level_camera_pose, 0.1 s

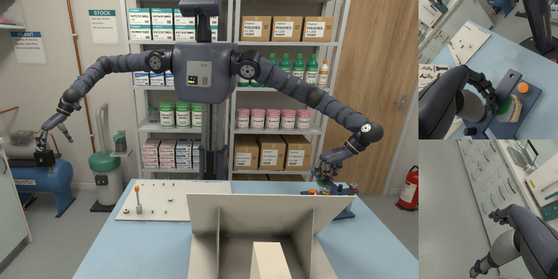R -675 429 1023, 0 100 0, -70 0 -71, 96, tips 15 -12 123, 21 106 124, 4 106 125, -13 107 122, -28 104 102. L 460 479 844, 0 100 0, 97 0 -25, 17, tips 15 -31 124, 24 -64 125, 5 -62 125, -10 -43 56, -22 -42 51. Base. Camera 615, 0 37 93, 100 -1 0
R331607506500600500430500429096t500500500i500500500m500500500r500500500l500500500 L615620461500600500597500475017t500500500i500500500m500500500r500500500l500500500 B500500500

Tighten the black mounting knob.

L615619461500600500580500440002t501481493i499510497m500508496
